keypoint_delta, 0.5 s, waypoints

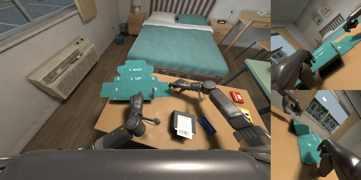R 282 575 405, -43 88 21, -78 -48 39, 27, tips 16 17 107, 16 76 108, 6 43 74, -10 40 66, -22 39 60. L 23 534 290, 0 85 53, -6 53 -85, 13, tips 17 -27 107, 17 -67 108, 6 -43 75, -10 -40 67, -22 -39 60. Base. Head 0 54. Camera 1410, 0 82 57, 100 0 0

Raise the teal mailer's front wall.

R501510498500500501494494505t500500500i500500500m500500499r500500500l500500500 L503513502499497504499502497t500499500i500500500m500500500r500500500l500500501 B500500500
